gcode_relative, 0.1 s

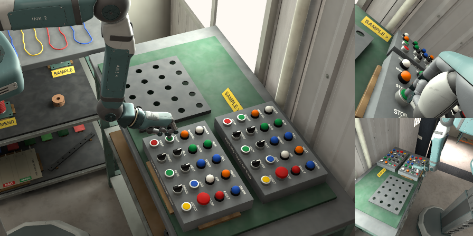R 498 -204 83, 28 -14 -95, 85 -43 31, 0, tips 21 44 80, 17 50 125, 6 44 74. Camera -113 -1072 1276, 41 56 -72, 82 -58 2

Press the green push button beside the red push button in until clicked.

G91 G1 X0.9 Y-0.6 Z10.3
